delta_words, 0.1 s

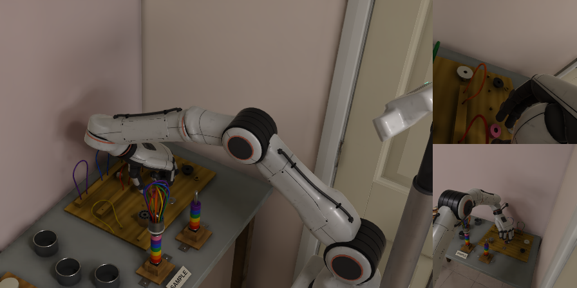R -99 1352 1473, 3 100 1, 87 -3 50, 30, tips 21 41 177, 34 92 178, 9 92 178, -14 57 94, -30 56 85. Base. Camera 1395, 4 63 78, 100 -6 0

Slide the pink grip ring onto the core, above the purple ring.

R left 2 down 2 away 1 ccw 1 tipleft 1 open 1t499500500i500501500m500499500r500500500l500500500
